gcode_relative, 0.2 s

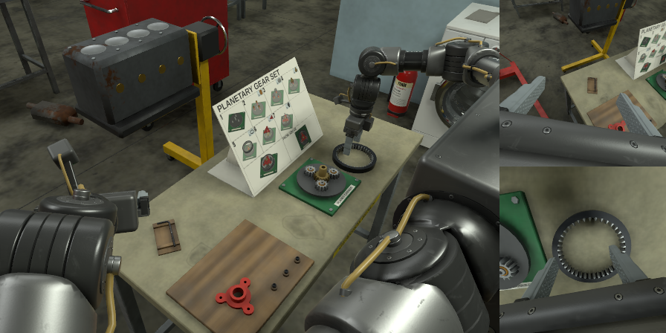R 502 -449 66, 1 1 -100, 18 -98 -1, 78. L 492 382 403, 72 -40 -56, -53 -84 -8, 110. Base. Camera 45 527 821, 53 -56 -64, -72 -69 1

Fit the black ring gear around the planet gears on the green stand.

T1 G91 G1 X2.9 Y-9.1 Z-5.3 A-0.2 B0.5 C0.2 S78.3
